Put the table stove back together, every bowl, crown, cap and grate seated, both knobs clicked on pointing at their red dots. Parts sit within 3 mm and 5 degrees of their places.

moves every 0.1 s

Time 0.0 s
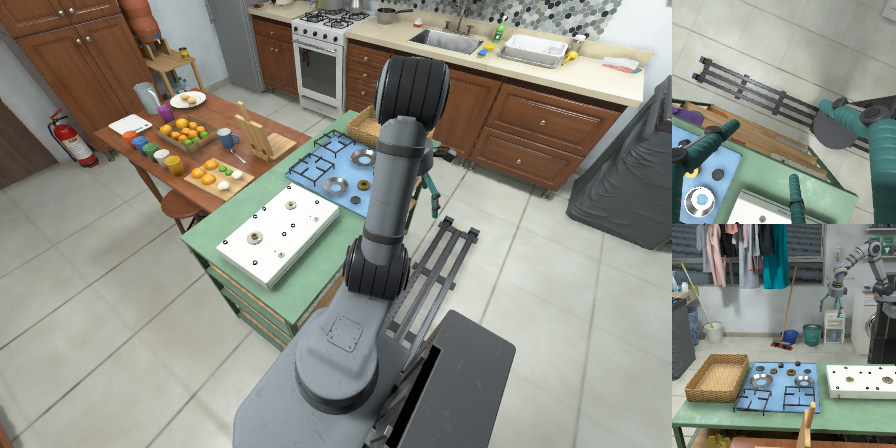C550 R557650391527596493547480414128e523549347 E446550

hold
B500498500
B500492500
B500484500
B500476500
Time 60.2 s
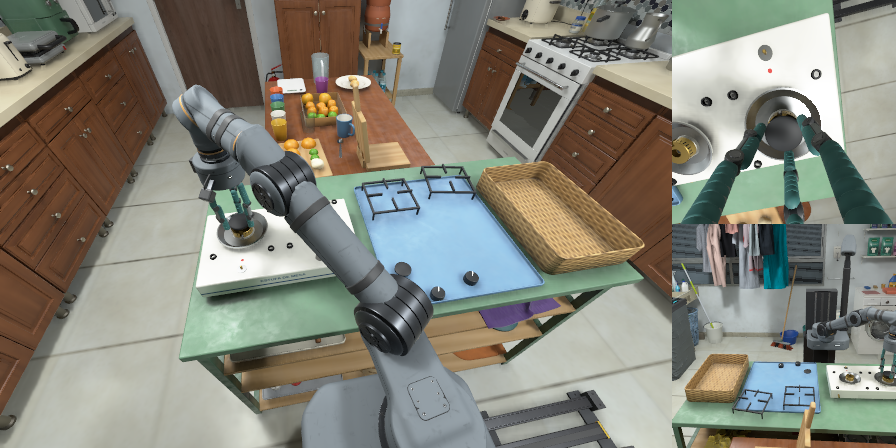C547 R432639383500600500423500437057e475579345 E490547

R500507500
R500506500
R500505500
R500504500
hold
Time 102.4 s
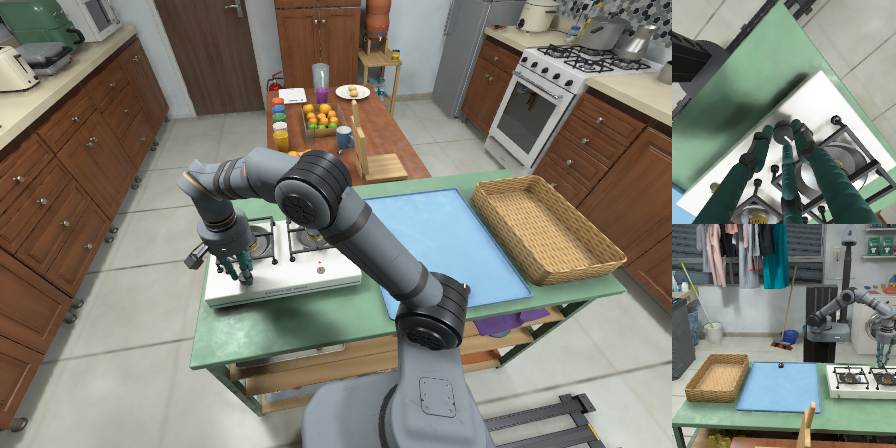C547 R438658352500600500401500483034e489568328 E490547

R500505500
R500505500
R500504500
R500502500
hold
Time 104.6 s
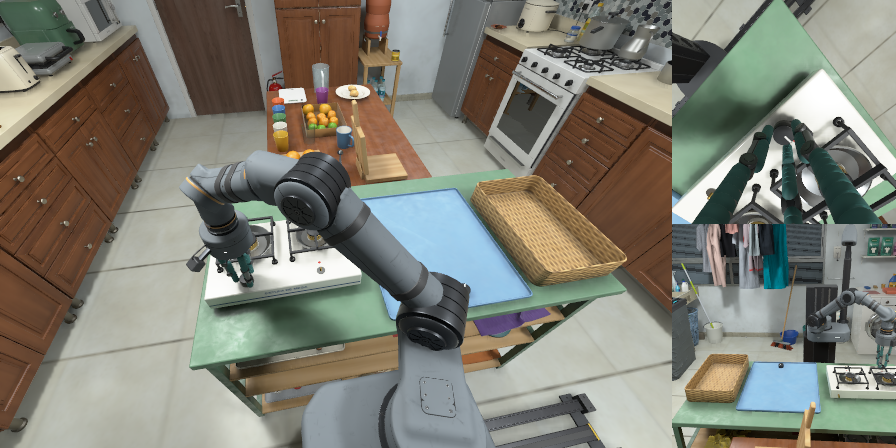C547 R438660352500600500401500484034e489568328 E490547

hold
hold
R500499499500500499510
R500499499500500499509
hold
hold
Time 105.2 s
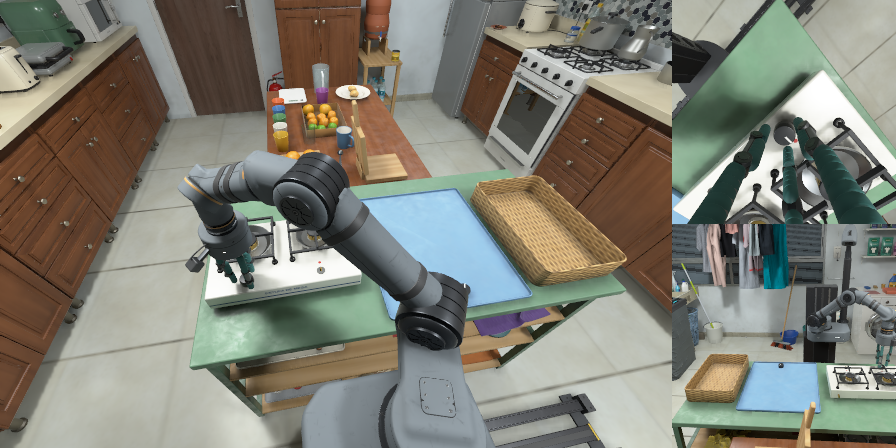C547 R438660352500600500401500484043e489569328 E490547

hold
hold
hold
R500494500
R501488501
R507483501501501501500
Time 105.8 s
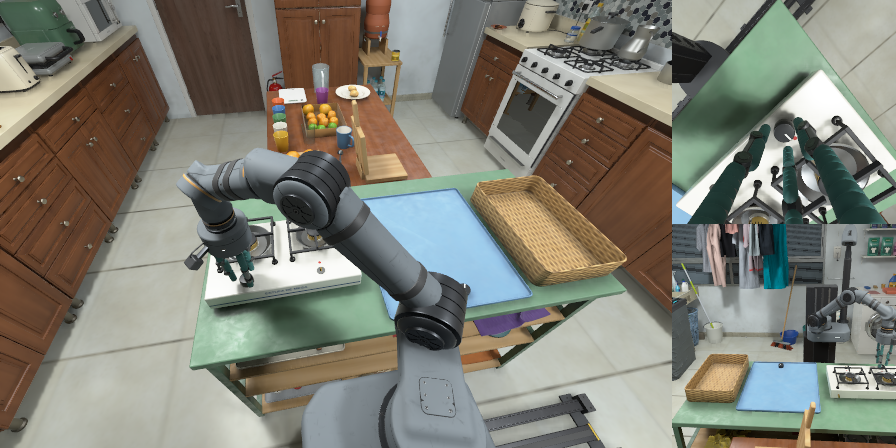C547 R438658352500600500401500484043e489567328 E490547

R516482500502504503505
R533485501505509505500
R549490502507515507500e560480482
R558495502509520509500
R559498502510524510500
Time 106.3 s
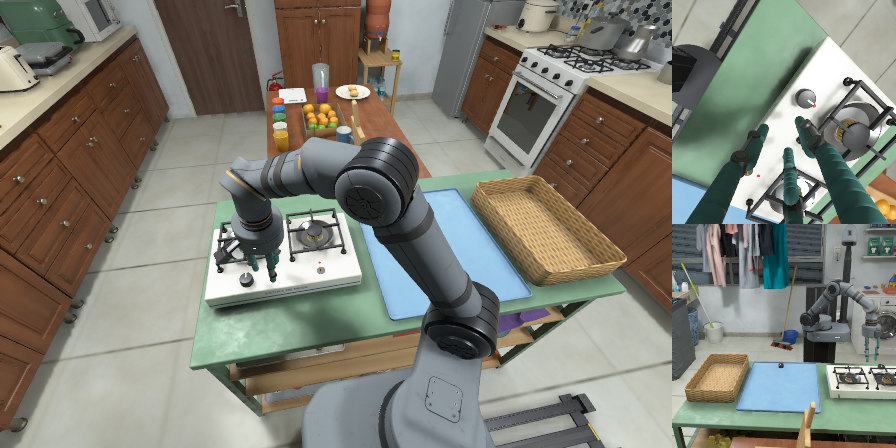C547 R458651353491599512401490505048e514557320 E490547

R555500502510526510500
R553501502509527510500
R551501502509526509500
R551501503509526509500
R552502503507526508500
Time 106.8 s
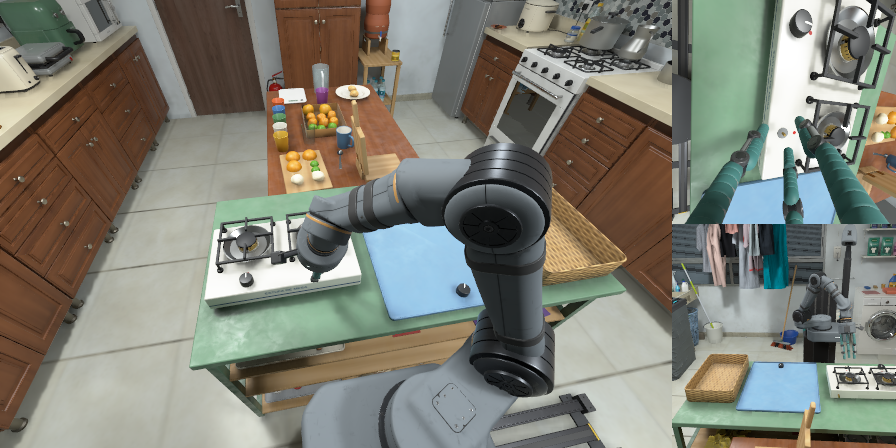C547 R486651354484592537417467545048e540550303 E490547

R554503502505527508500e527493478
R557504501503529508500e525492483
R561505502501530507500e524495483
R563505501499531507500e521497483
R565505500497532507500e520498486
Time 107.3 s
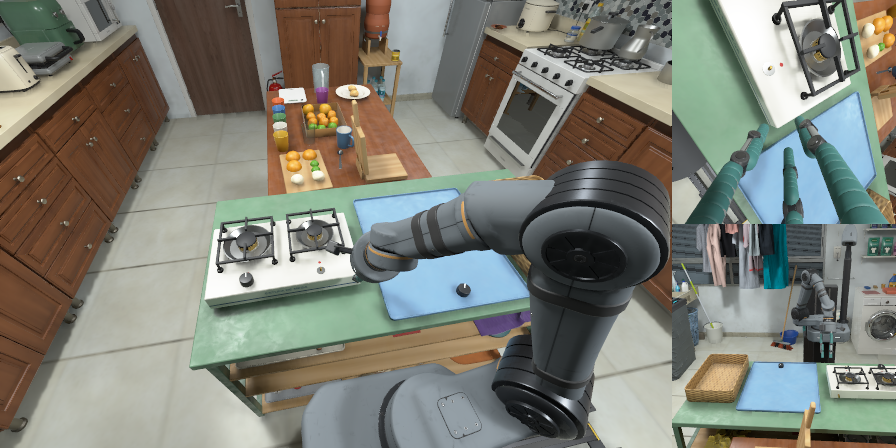C547 R515653354492588547451455575048e554547291 E490547

R564505501495532506500
R564506501492532506500
R564507500488532506500
R562507499486531506500
R561508499485531507500
